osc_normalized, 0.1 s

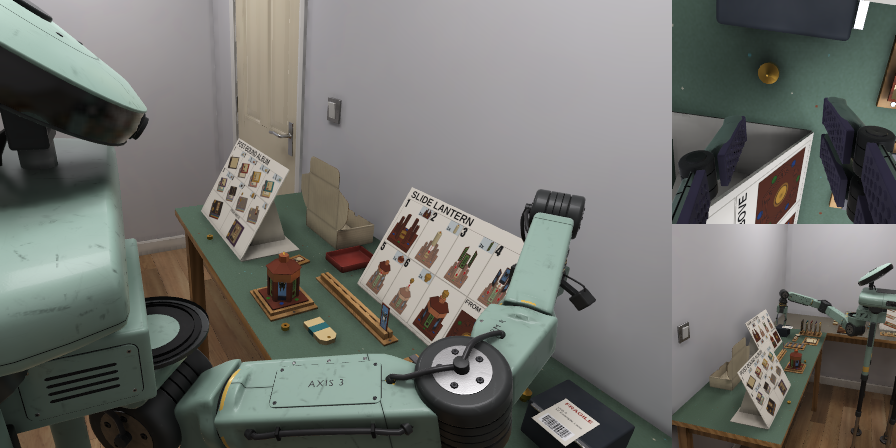R 834 -34 964, 7 1 -100, -98 -19 -7, 51. Base. Camera 224 -448 1438, 42 82 -39, 90 -43 6

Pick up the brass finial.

[0.042, -0.020, -0.078, 0.000, 0.024, -0.036, 0.16, 0.000, 0.000, 0.000]
